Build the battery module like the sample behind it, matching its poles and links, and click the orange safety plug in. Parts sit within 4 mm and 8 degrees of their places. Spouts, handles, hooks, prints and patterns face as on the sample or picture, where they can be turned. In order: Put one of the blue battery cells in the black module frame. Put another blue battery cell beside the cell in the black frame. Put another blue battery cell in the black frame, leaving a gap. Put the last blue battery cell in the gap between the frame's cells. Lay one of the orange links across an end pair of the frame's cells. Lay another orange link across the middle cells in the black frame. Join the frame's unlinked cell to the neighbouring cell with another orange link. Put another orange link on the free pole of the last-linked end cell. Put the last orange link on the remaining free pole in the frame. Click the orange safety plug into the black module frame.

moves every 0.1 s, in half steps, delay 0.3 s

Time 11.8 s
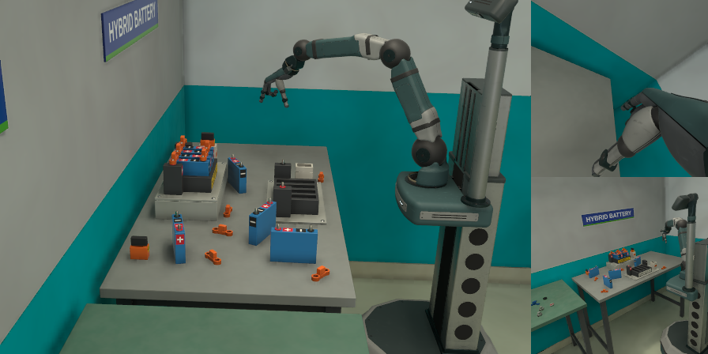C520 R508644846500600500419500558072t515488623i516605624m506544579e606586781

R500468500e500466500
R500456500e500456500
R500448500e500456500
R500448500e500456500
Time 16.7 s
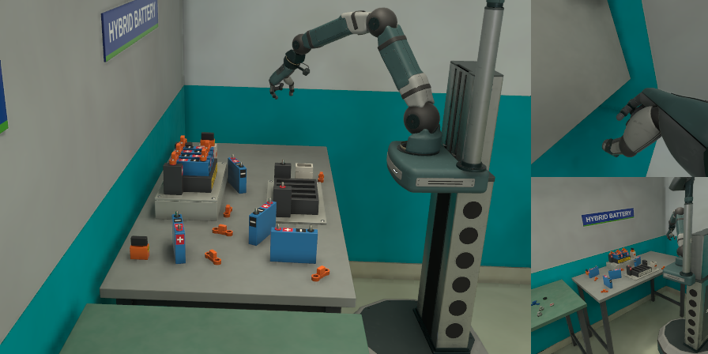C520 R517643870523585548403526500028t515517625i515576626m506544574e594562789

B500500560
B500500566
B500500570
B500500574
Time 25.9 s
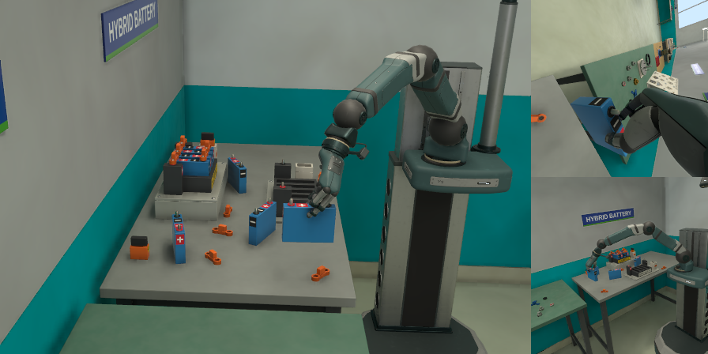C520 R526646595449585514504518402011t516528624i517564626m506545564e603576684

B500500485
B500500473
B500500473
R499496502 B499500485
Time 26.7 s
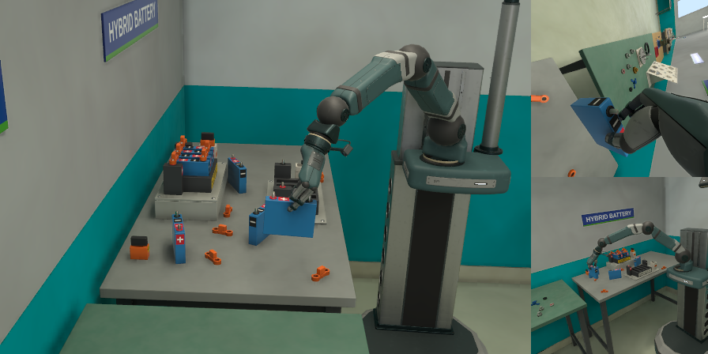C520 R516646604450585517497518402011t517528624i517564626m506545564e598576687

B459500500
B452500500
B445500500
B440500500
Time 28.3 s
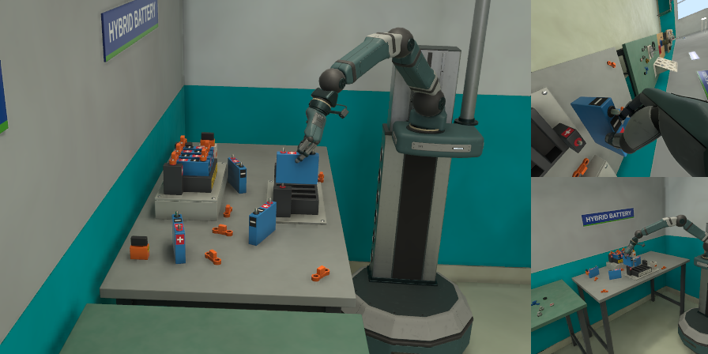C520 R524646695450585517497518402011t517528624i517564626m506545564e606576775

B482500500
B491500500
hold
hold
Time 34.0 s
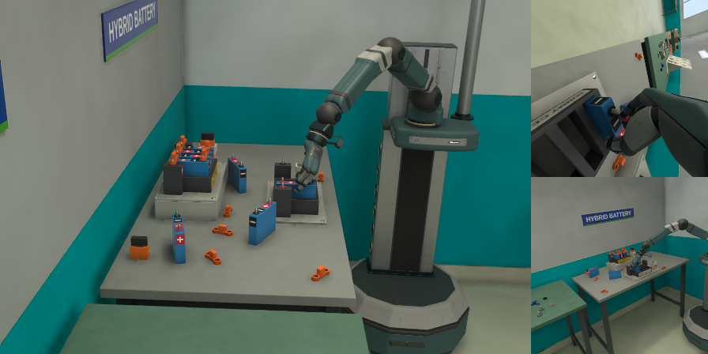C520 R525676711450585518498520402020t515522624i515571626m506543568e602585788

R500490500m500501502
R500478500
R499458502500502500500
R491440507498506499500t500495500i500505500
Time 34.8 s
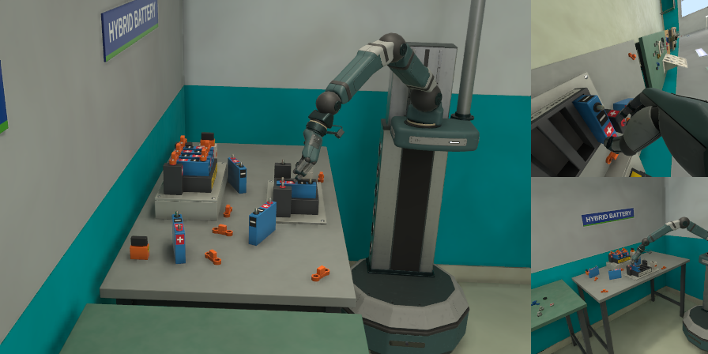C520 R524666712451585518495519402022t515521624i515573626m506544574e604582790

R416490571481552484500
R417496576481552484500
R419494580480552486500
R423496582480552486500
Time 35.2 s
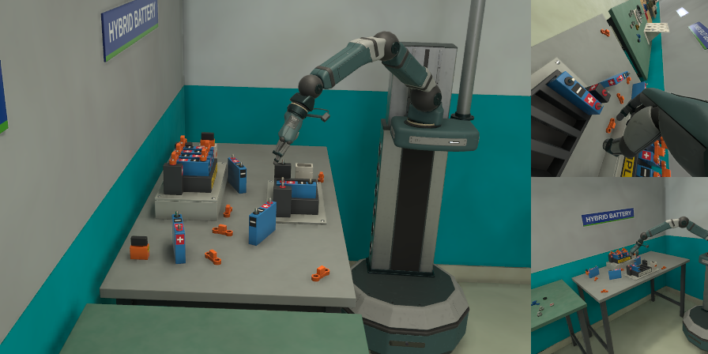C520 R509658724469592522465510407027t515518624i515575626m506544574e599582796

R425496586479552488500
R427496587479550488500
R429498590478550489500
R434502591478550489500
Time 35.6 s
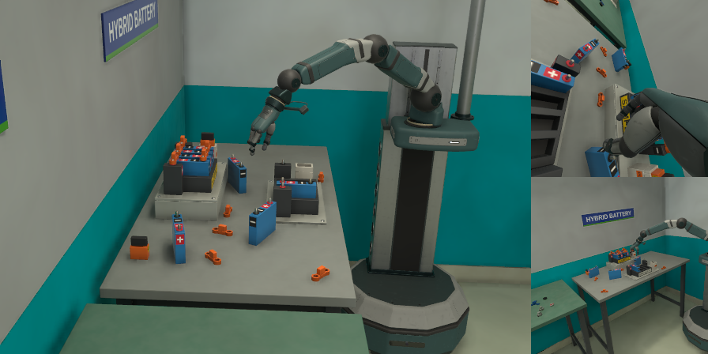C520 R493657741487598516433503426027t515518624i515576626m506544574e591585802

R448508574484540492500
R467516550489526496500
R485516526494512499500
R496514511
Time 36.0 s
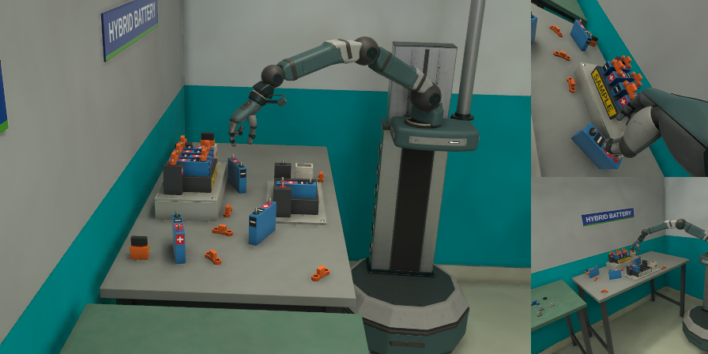C520 R480657759499600502410500456027t515518624i515576626m506544574e585588809

R498508503500500500500
hold
hold
hold
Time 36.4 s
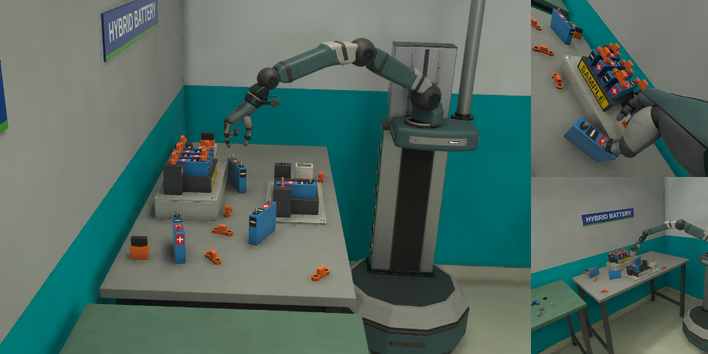C520 R477660764500600499407500463027t515518624i515576626m506544574e582590812

R500522500
R500546500
R497560501
R497560501
R500552500
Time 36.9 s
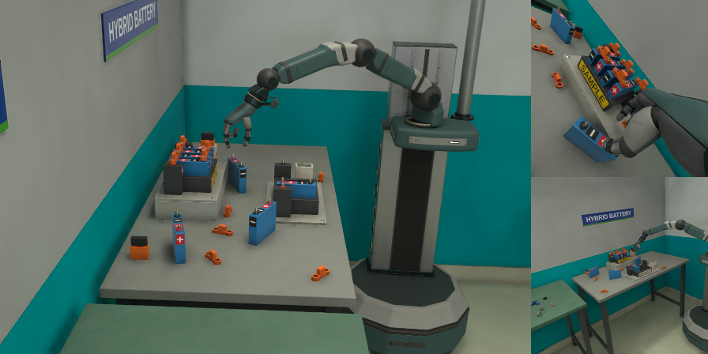C520 R477661764500600499407500463027t515518624i515576626m506544574e582591812

R500538500t500506500i500494500
R500524500
R500514500i500494500
R500506500t500504500i500494500
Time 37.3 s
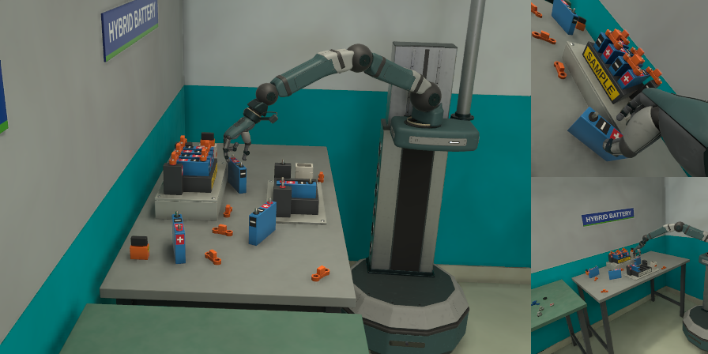C520 R476673764501600499407500463027t515518624i515576626m506544574e579595811

Rt500504500i500494500
Rt500499500i500494500
R500500500i501494500
Ri501494500
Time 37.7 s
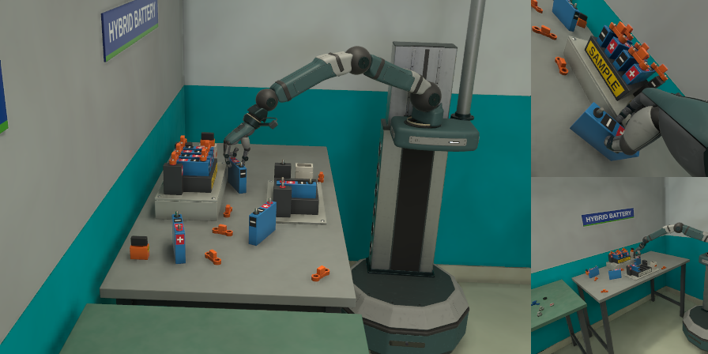C520 R476678764500600499407500463018t515524624i515569626m506544574e579597811

Rt500502500i500497499
Rt501509498i501492497m500500499
Rt501516497i502486495m500500497
Rt501519495i503482493
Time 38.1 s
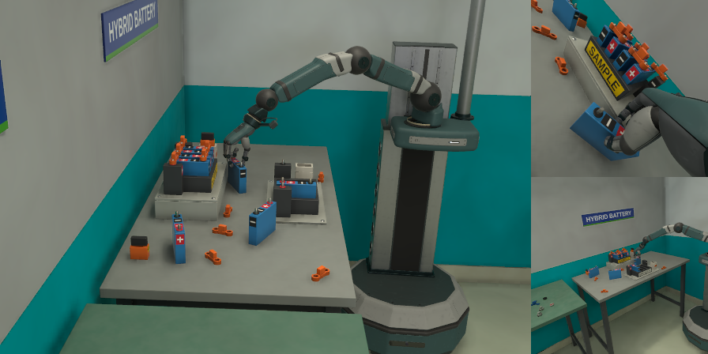C520 R476678764500600499407500463016t515523624i516563626m506544574e579597811

Rm500500497
R502500501498504499500i503481493m500500497
R501500503494510499500m500500497
R501500503488518497500m500500497
R500502504484524495500
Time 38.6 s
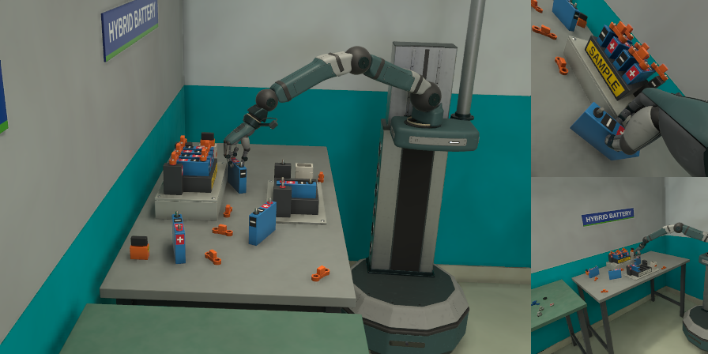C520 R476678764500600499407500463012t515526624i516561625m507544571e579597811

R500502504481526496500i503482494m500500497
R500504504480528495500
R501504505479528497500t505518496m500500497
R501504505478528498500
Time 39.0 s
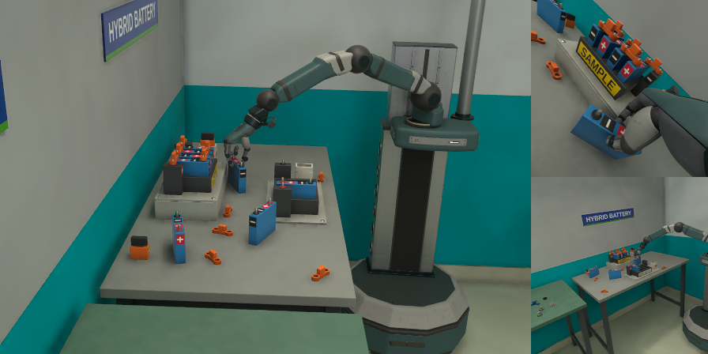C520 R476678764502600490403499474012t513526624i516561625m507544568e579596811

R501504505478526498500m500500497
R501504505478526498500
R500506507477526500500t508517495m500501499
R502506508476526502500
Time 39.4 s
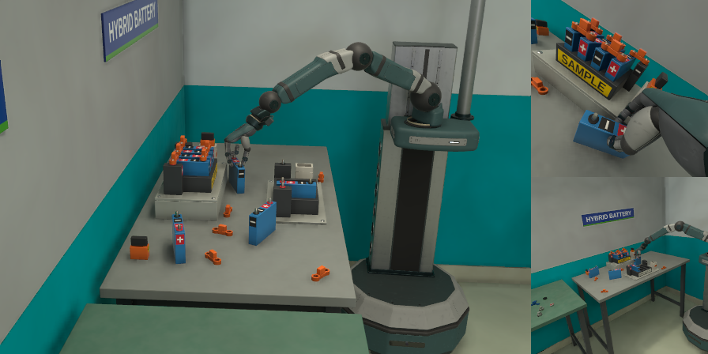C520 R476678764500597474400499495012t511526624i516561626m507544565e580593812

R503506507475524503500
R503506507474524505500t510517496
R501506505475522506500
R499506506479516504500
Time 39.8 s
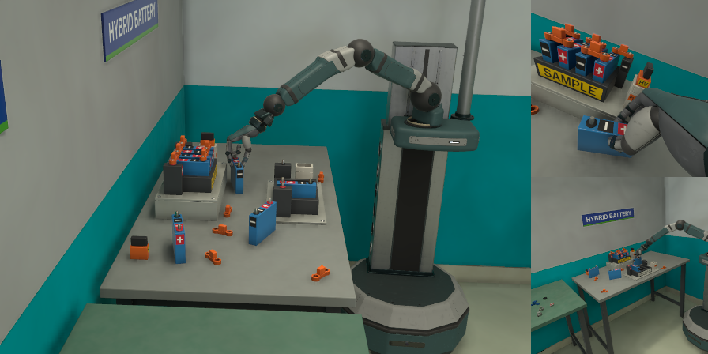C520 R477678764494591459401500513012t510527623i516562626m507545563e581590813

R499506506486512503500
R500504504
R501502503497502501500
hold
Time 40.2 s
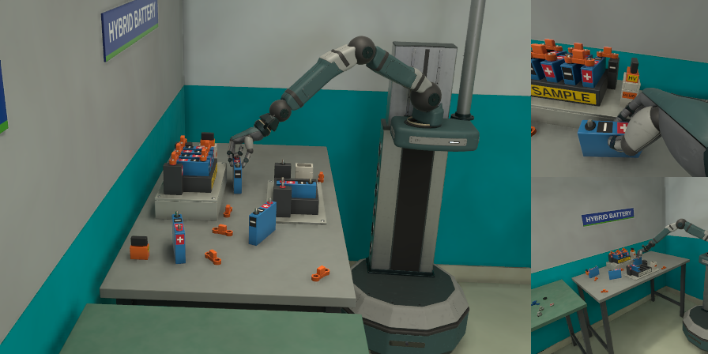C520 R477678764484582445404500528012t511527623i516562626m507545563e582588814

Rt509517495i502482493
R499500502t509526491i504473488
R500494500t509531488i506468484
R501482498t509533487i506468484
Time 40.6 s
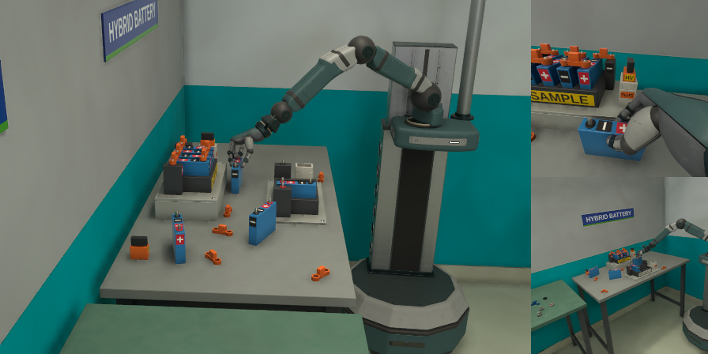C520 R477679765482580443405499530012t513526624i516562626m507545563e582588814

R501468498i505467484
R501450498i506468484
R500434500
R499418513501502498500t502533487i506469485
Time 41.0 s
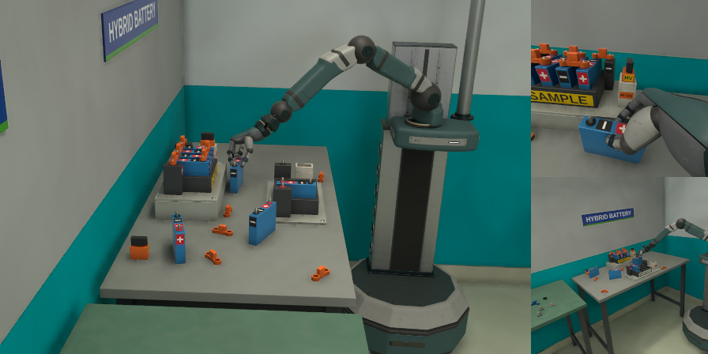C520 R477678765482581444405500530012t515526624i516561625m507545563e583588815

R495406532503504495500
R493408547506504494500
R490416559507506492500
R491430558505506491500
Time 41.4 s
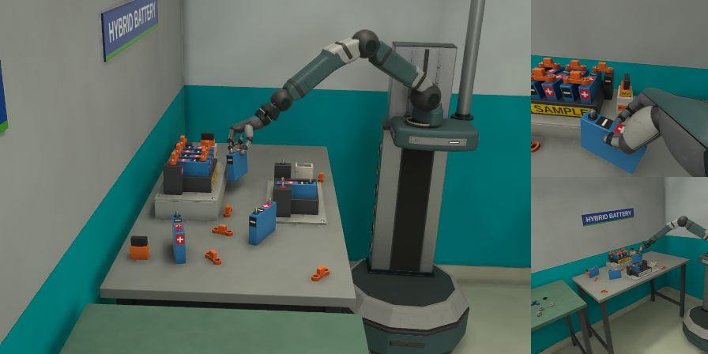C520 R476666766482581444405500531012t520526624i515561625m507545563e586582816

R494448545504504493500
R497466528
R498484511501500498500t501533487i506468484
hold
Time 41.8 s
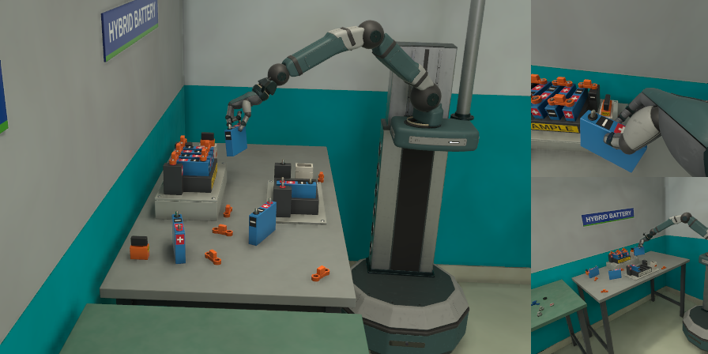C520 R474649778484584448406504535012t519526624i515561625m507545563e590575822

hold
hold
hold
hold
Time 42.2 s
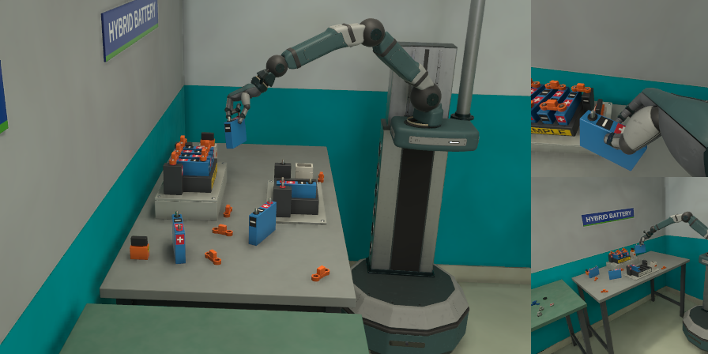C520 R474645781485585449407505535012t517526624i516561625m507545563e591574823

R503496499
hold
hold
hold
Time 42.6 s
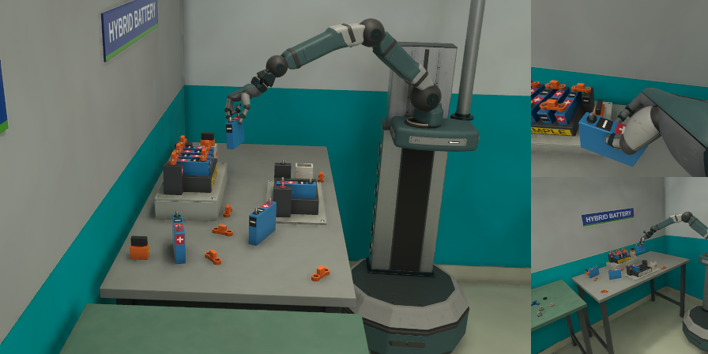C520 R474645781485585449407505535012t516526624i516561625m507545563e591574823

B500500504
B500500514
B500500522
B500500520
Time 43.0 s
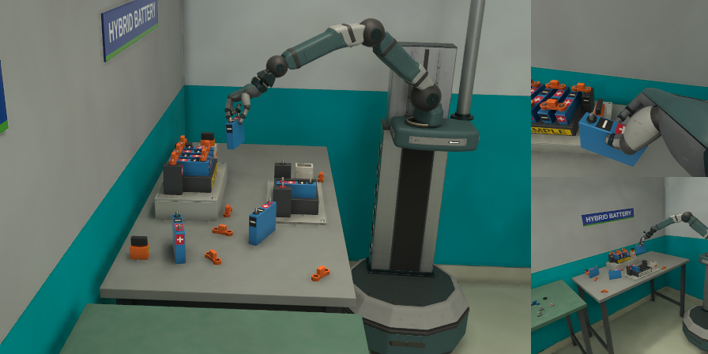C520 R474645781485585449407505535012t516526624i516561625m507545563e591574823

B501500509
B503500501
R502496501 B507500499
B512500499
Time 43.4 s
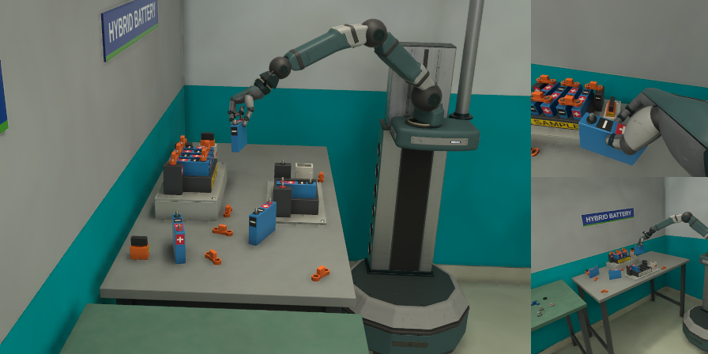C520 R478645772488585449405505531012t515526624i516561625m507545563e593574820

B517500499
B521500500
B525500500
B529500500
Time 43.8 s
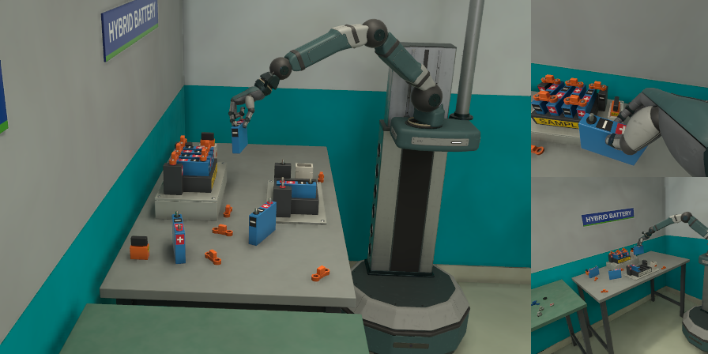C520 R478645770488585449405505531012t515526624i516561625m507545563e593574818

B533500500
B537500500
B541500500
B545500500
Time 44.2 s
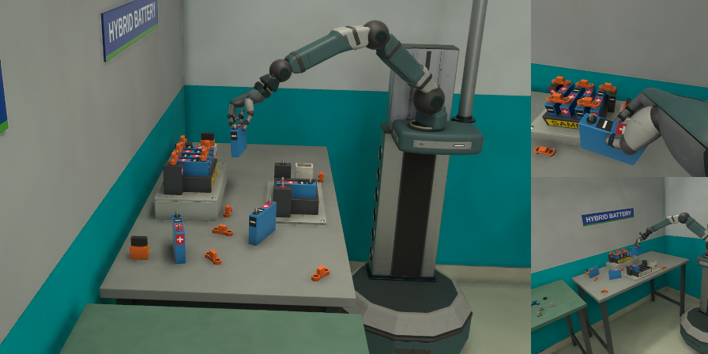C520 R477645759488585449405505531012t515526624i516561625m507545563e592574807

B548500500
B551500500
B554500500
B558500500
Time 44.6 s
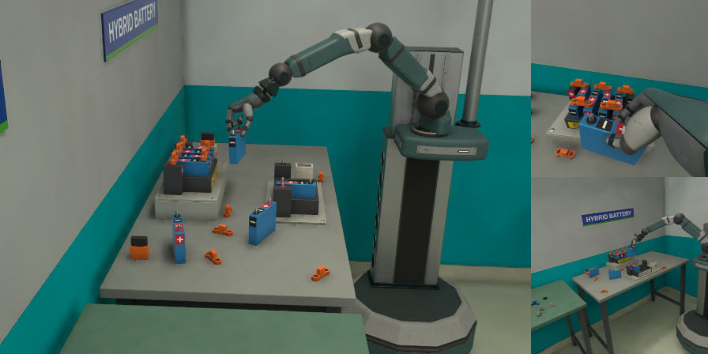C520 R477645742488585449405505531012t515526624i516561625m507545563e592574790

B560500500
Rt506533487 B562500500
B565500500
B568500500
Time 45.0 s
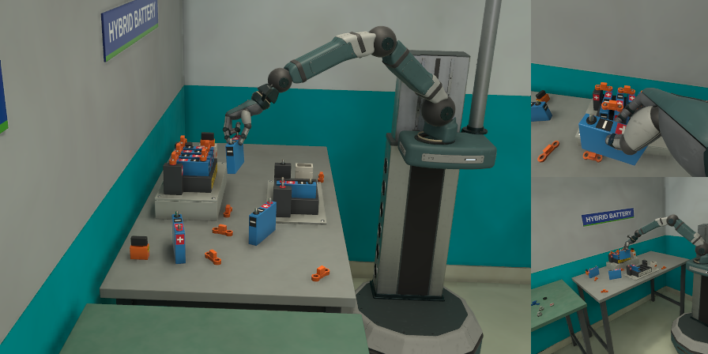C520 R476645722488585449405505531012t515526624i516561625m507545563e591574767

B570500500
B571500500
B573500500
B573500500
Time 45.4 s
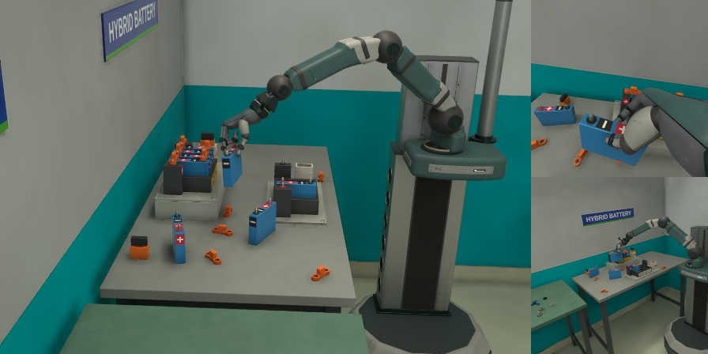C520 R475645691488585449405505531012t515526624i516561625m507545563e590574739

B575500500
B576500500
B577500500
B577500500
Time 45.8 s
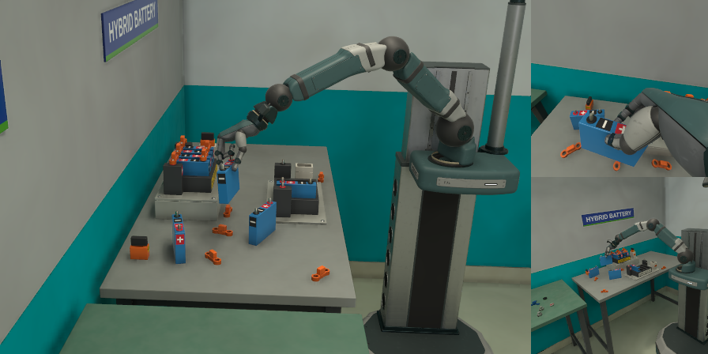C520 R474645660488585449405505531012t516526624i516561625m507545563e589574708

B576500500
B576500500
B576500500
B575500500
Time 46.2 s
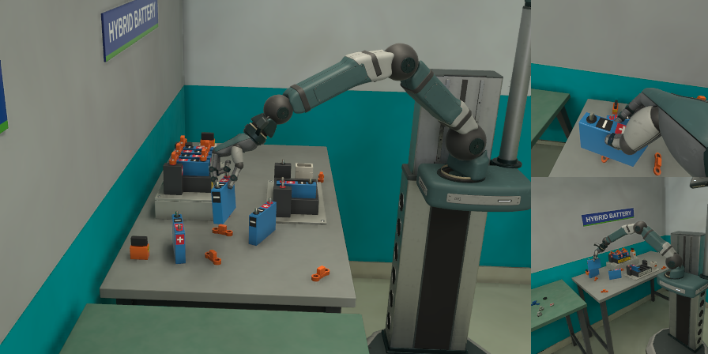C520 R473645631488585449405505531012t516526624i516561625m507545563e588574675

B575500500
B574500500
B572500500
B570500500
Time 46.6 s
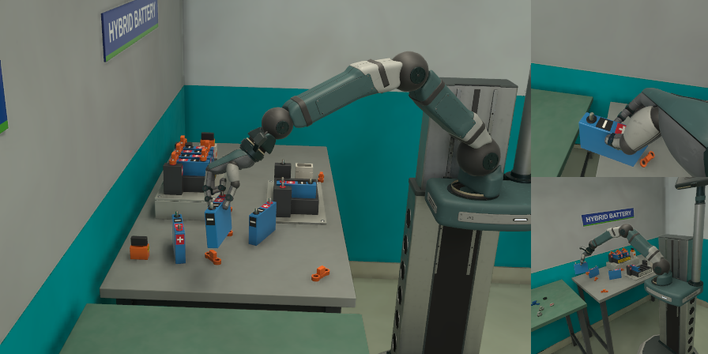C520 R472645594488585449405505531012t516526624i516561625m507545563e587574642

B568500500
B566500500
B563500500
B561500500
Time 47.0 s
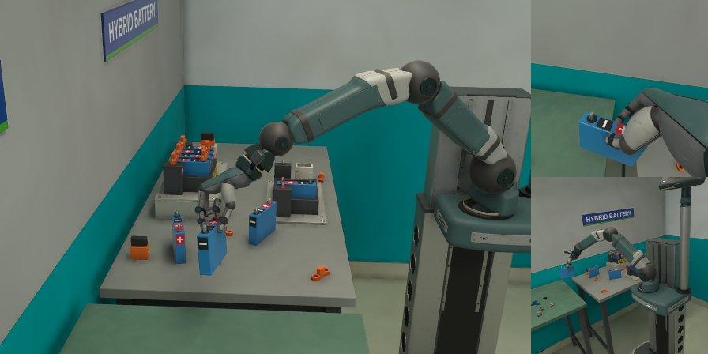C520 R471646563488585449405505531012t516526624i516561625m507545563e586574611

B558500500
B556500500
B553500500
B549500500
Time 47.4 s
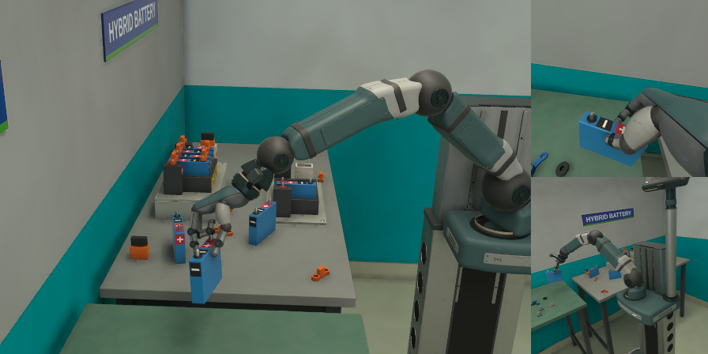C520 R470646539488585449405505531012t516526624i516561625m507545563e585574584

B545500500
B542500500
B539500499
B535500500
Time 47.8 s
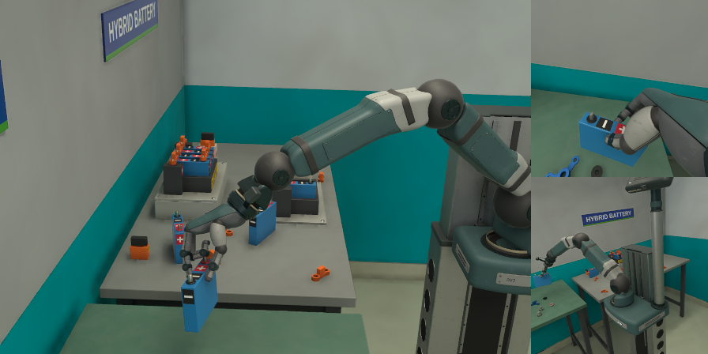C520 R469646512488585449405505531012t516526624i516561625m507545563e584574561

B531500500
B527500500
B523500500
B518500500
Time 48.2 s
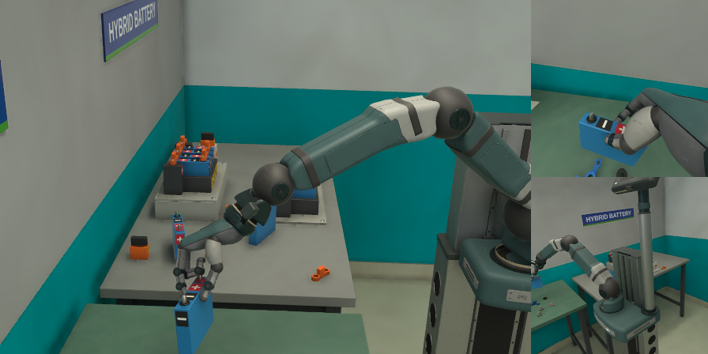C520 R469646495488585449405505531012t516526624i516561625m507545563e583574544

B514500500
B509500500
B505500500
B502500498
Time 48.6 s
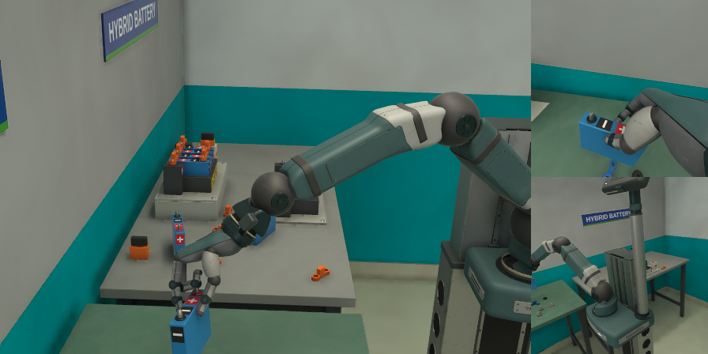C520 R468646485488585449405505531012t516526624i516561625m507545563e583574534

B500500493
B500500485
B500500475
B500500467
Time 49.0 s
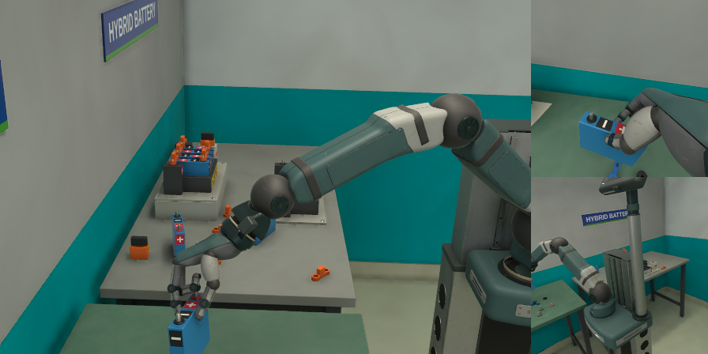C520 R468645483488585449405505531012t516526624i516561625m507545563e583574531

R501496503 B500500459
B500500452
B500500444
B500500438
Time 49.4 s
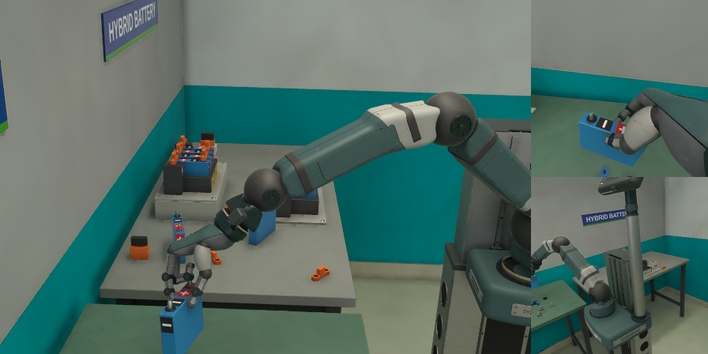C520 R463646495484585450407505537012t516526624i516561625m507545563e581574535

R502494501 B500500433
B500500428
B500500424
R502494501 B500500421
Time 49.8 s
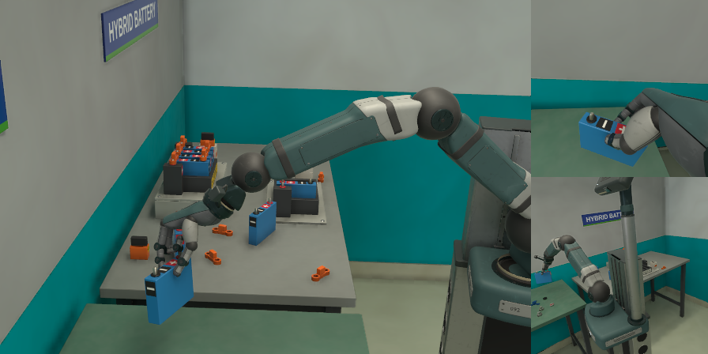C520 R454646525477585453414505552012t516526624i516561625m507545563e577574545

B500500419
R502496501 B500500417
B500500416
B500500417
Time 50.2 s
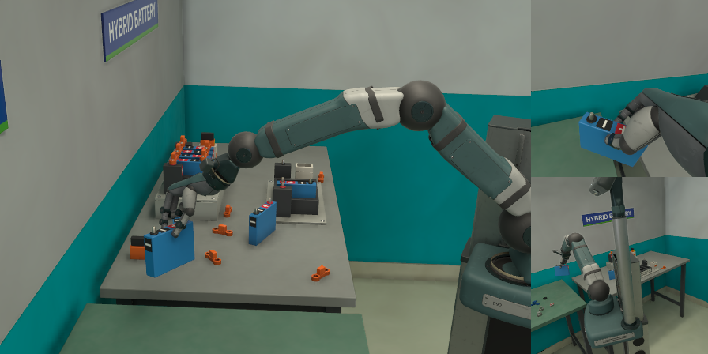C520 R450645562468585458426505567012t516526624i516561625m507545563e574574560

B500500418
B500500420
B500500424
B500500428
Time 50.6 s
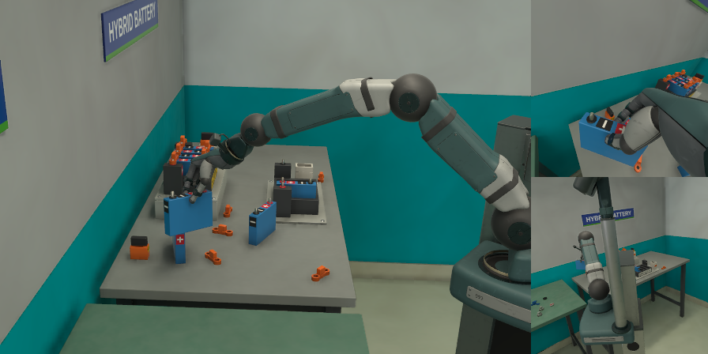C520 R456646615458585469447505585012t516526624i516561625m507545563e575574577

Ri505469485 B500500432
B500500438
B500500445
B500500452
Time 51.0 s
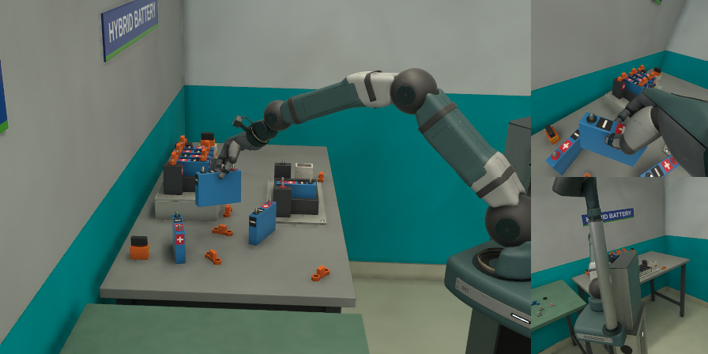C520 R470646652452585478466505594012t516526624i516561625m507545563e579574592

R502494497 B500500458
B500500466
R499494497 B500500475
B500500484
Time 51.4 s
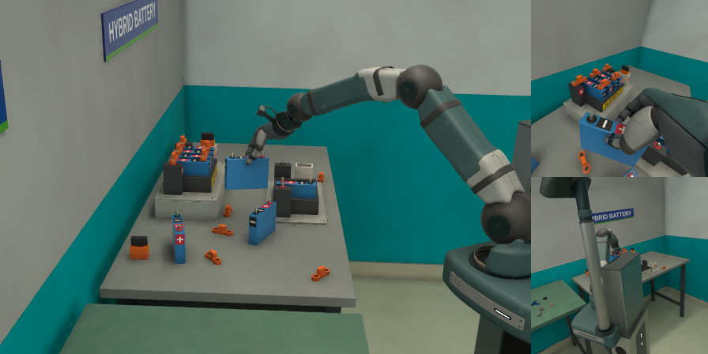C520 R490646684449585488485505599012t516526624i516561625m507545563e585574602

R498496496 B500500492
hold
hold
hold
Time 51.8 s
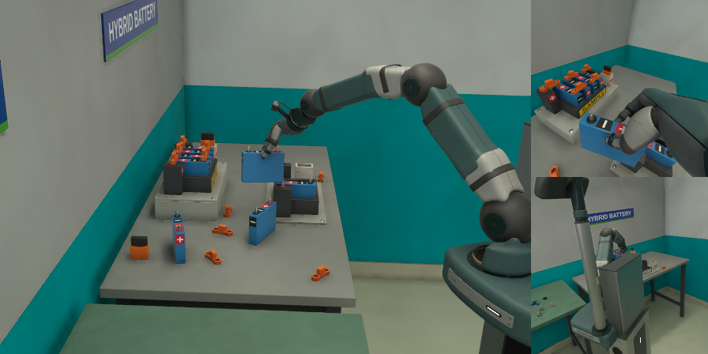C520 R500645695448585492492505600012t516526624i516561625m507545563e588574607

R512492514500502500500
R527488533500506500500
R546488556498510499500
R560492571498512499500
